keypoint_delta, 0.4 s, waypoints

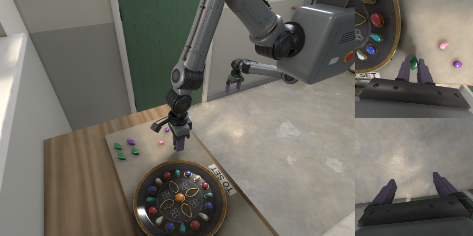R 420 833 1355, 0 100 0, -88 0 -47, 94. L 1 579 540, 0 100 0, -35 0 94, 22. Base. Camera 1410, 0 64 77, 100 1 0

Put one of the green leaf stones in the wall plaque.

R500500499 L475482361500500495502500506 B500500500
